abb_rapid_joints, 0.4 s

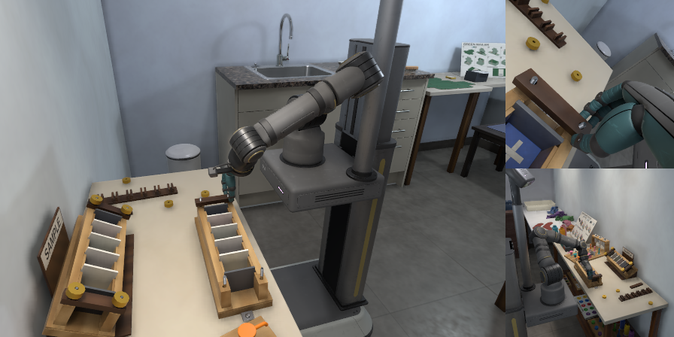R joints -104 54 -73 114 19 69 111, 341 157 82, 4 -1 -100, 0 -100 1, 17, tips 13 25 105, 20 55 106, 5 55 105. Torso joints 507. Base. Camera 505 902 540, -26 -86 -44, -96 29 1
MoveAbsJ [-104.0,53.7,-73.0,113.9,19.5,69.1,110.9], vmax, fine, tool0;
g_MoveTo 17.3;
Set_thumb [12.9,25.0,104.5];
Set_index [19.9,54.7,105.6];
Set_middle [4.7,55.1,104.8];
Set_torso [507.2];
Set_base [0.0,0.0,0.0];

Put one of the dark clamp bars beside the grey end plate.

MoveAbsJ [-103.4,54.5,-71.7,114.0,20.3,68.0,111.2], vmax, fine, tool0;
g_MoveTo 2.3;
Set_thumb [15.2,45.1,97.5];
Set_index [18.4,43.0,101.7];
Set_middle [4.4,46.8,101.5];
Set_base [0.1,0.1,0.0];
